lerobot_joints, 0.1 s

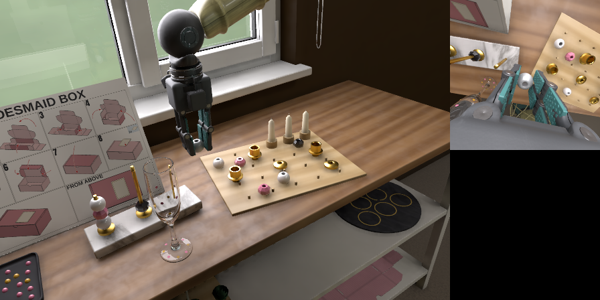R joints 110 28 64 104 104 70 -87, 712 -21 918, 0 0 -100, -40 -92 0, 27. Torso joints 614. Camera 207 423 1286, 59 -62 -51, -75 -65 -8
{"j1.pos": 109.6, "j2.pos": 27.7, "j3.pos": 63.6, "j4.pos": 104.0, "j5.pos": 103.7, "j6.pos": 70.1, "j7.pos": -86.8, "grip.pos": 24, "t1.pos": 614.2}

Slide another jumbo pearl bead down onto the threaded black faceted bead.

{"j1.pos": 109.0, "j2.pos": 24.6, "j3.pos": 65.5, "j4.pos": 100.9, "j5.pos": 104.8, "j6.pos": 71.5, "j7.pos": -95.3, "grip.pos": 13, "t1.pos": 614.2}
